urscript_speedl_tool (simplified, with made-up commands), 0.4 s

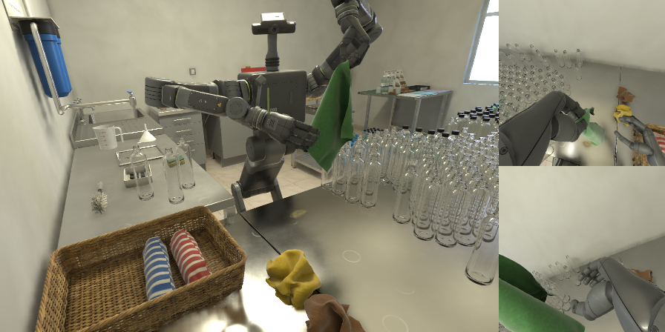R 171 208 754, 89 39 24, 27 -2 -96, 38, tips 15 21 124, 21 74 125, 4 74 125, -13 75 122, -27 78 110. L 276 31 838, -50 84 -20, -82 -39 41, 0, tips 16 -49 121, 22 -57 127, 5 -51 125, -13 -48 122, -28 -50 110. Base. Camera 604, -2 38 93, 100 4 0

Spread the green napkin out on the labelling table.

right: speedl(in_tool([0.053, 0.029, 0.066, 0.04, 0.18, -0.09]), a=5)
right: rq_move(180)
right: set_thumb([0.000, 0.012, -0.003])
right: set_index([0.000, -0.009, 0.000])
right: set_middle([0.000, -0.006, -0.001])
right: set_ring([0.000, -0.005, 0.000])
right: set_little([0.000, -0.006, 0.000])
left: speedl(in_tool([0.000, -0.001, 0.000, 0.00, 0.00, 0.00]), a=5)
left: rq_move(255)
left: set_thumb([0.000, 0.000, 0.000])
left: set_index([0.000, 0.000, 0.000])
left: set_middle([0.000, 0.000, 0.000])
left: set_ring([0.000, 0.000, 0.000])
left: set_little([0.000, 0.000, 0.000])
set_base([0.000, 0.000, 0.000])
